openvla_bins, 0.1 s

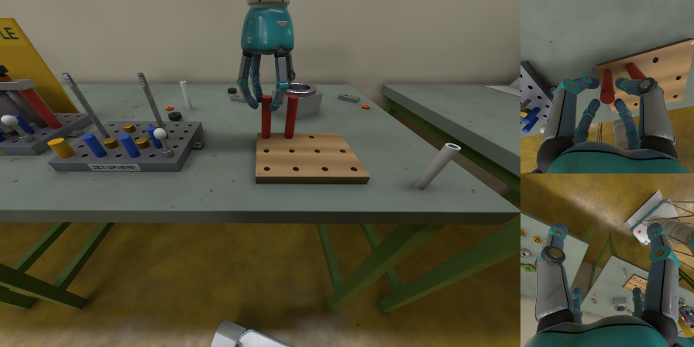R 491 -128 -106, 1 76 65, -95 -20 24, 126, tips 0 -73 123, 72 0 123, 0 72 123, -72 0 123. L 12 -140 330, 0 75 66, 88 -32 36, 36, tips 0 24 123, 24 0 123, 0 -25 123, -24 0 123. Base. Camera 1030, 0 -75 -66

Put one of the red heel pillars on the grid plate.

128 128 128 128 128 128 255 128 128 128 128 128 128 128 128 128 128 128 128 128 128 128 128 127 127 63 128 125 129 123 128 128 128 132 128 133 128 128 128 128 128
